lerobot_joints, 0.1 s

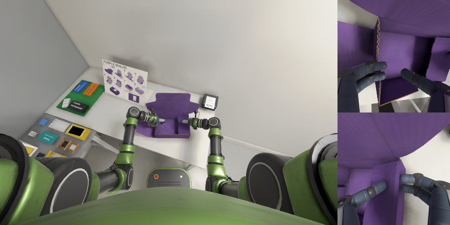R joints 10 -8 95 65 -80 53, 511 -143 74, 54 31 -78, 17 -95 -26, 27, tips 0 -23 129, 12 21 130, -12 21 131. L joints 0 0 92 63 -89 87, 475 68 78, 7 -39 -92, -4 -92 39, 26, tips 0 22 129, 12 -21 130, -12 -22 131. Torso joints 737. Base. Head 0 60. Camera 97 0 906, 50 0 -87, 0 -100 0
{"right_j1.pos": 10.5, "right_j2.pos": -7.9, "right_j3.pos": 95.4, "right_j4.pos": 64.7, "right_j5.pos": -80.4, "right_j6.pos": 52.7, "right_grip.pos": 22, "right_thumb_x.pos": 0.0, "right_thumb_y.pos": -23.0, "right_thumb_z.pos": 129.2, "right_index_x.pos": 11.5, "right_index_y.pos": 21.5, "right_index_z.pos": 130.5, "right_middle_x.pos": -11.5, "right_middle_y.pos": 21.3, "right_middle_z.pos": 131.0, "left_j1.pos": -0.1, "left_j2.pos": 0.1, "left_j3.pos": 91.5, "left_j4.pos": 62.9, "left_j5.pos": -88.8, "left_j6.pos": 87.1, "left_grip.pos": 21, "left_thumb_x.pos": 0.0, "left_thumb_y.pos": 22.0, "left_thumb_z.pos": 129.1, "left_index_x.pos": 11.5, "left_index_y.pos": -20.9, "left_index_z.pos": 130.3, "left_middle_x.pos": -11.5, "left_middle_y.pos": -21.9, "left_middle_z.pos": 131.0, "t1.pos": 736.8, "forward.pos": 0.0, "left.pos": 0.0, "turn_left.pos": 0.0, "pan.pos": -0.1, "tilt.pos": 59.9}

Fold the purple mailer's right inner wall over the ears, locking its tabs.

{"right_j1.pos": 11.9, "right_j2.pos": -5.9, "right_j3.pos": 87.1, "right_j4.pos": 67.0, "right_j5.pos": -80.2, "right_j6.pos": 46.1, "right_grip.pos": 23, "right_thumb_x.pos": 0.0, "right_thumb_y.pos": -24.9, "right_thumb_z.pos": 130.2, "right_index_x.pos": 11.5, "right_index_y.pos": 21.9, "right_index_z.pos": 130.7, "right_middle_x.pos": -11.5, "right_middle_y.pos": 21.6, "right_middle_z.pos": 131.0, "left_j1.pos": 0.0, "left_j2.pos": 0.1, "left_j3.pos": 90.3, "left_j4.pos": 63.6, "left_j5.pos": -88.6, "left_j6.pos": 86.4, "left_grip.pos": 25, "left_thumb_x.pos": 0.0, "left_thumb_y.pos": 22.2, "left_thumb_z.pos": 128.9, "left_index_x.pos": 11.5, "left_index_y.pos": -26.3, "left_index_z.pos": 133.0, "left_middle_x.pos": -11.5, "left_middle_y.pos": -26.4, "left_middle_z.pos": 133.3, "t1.pos": 736.1, "forward.pos": 0.1, "left.pos": 0.0, "turn_left.pos": 0.0, "pan.pos": -0.1, "tilt.pos": 59.9}
